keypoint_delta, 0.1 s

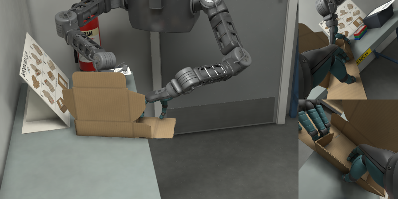R -211 1052 1681, 1 97 23, -3 23 -97, 54, tips 14 13 124, 21 81 125, 4 83 125, -13 82 122. L -45 1046 1655, -22 97 0, 97 22 -13, 62, tips 15 -8 124, 21 -85 125, 4 -84 125, -13 -86 122. Base. Camera 1897, -3 51 86, 100 5 0

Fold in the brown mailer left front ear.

R499514501500492519498504493t500500500i501520499m499506502r500500500 L479498495481502511477484510t500500500i500500500m500499500r500500500 B500500500
